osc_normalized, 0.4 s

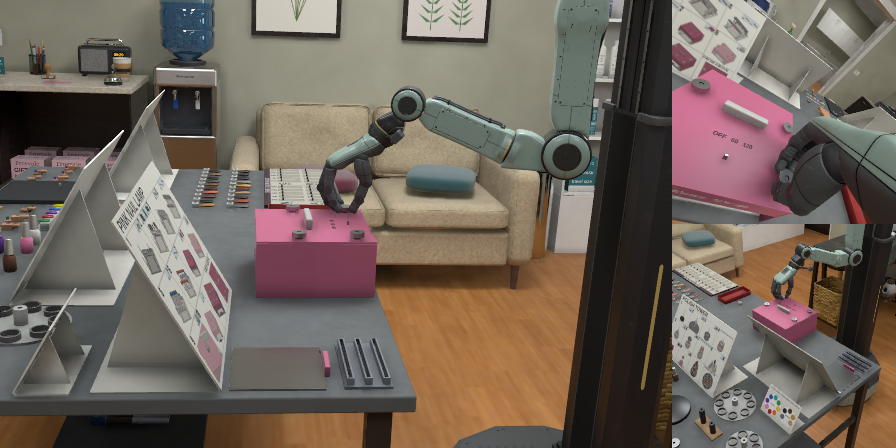R 509 -91 135, 1 0 -100, 97 -25 1, 18, tips 19 38 147, 28 70 148, 6 80 149, -16 73 145. Base. Camera 698 1608 577, -10 -96 -27, -100 9 4

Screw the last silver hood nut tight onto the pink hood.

[0.000, 0.000, 0.000, 0.000, 0.000, 0.000, 0.58, 0.000, -0.017, 0.000, -0.003, 0.024, 0.000, 0.000, 0.020, -0.001, 0.000, 0.018, 0.000, 0.000, 0.000, 0.000]
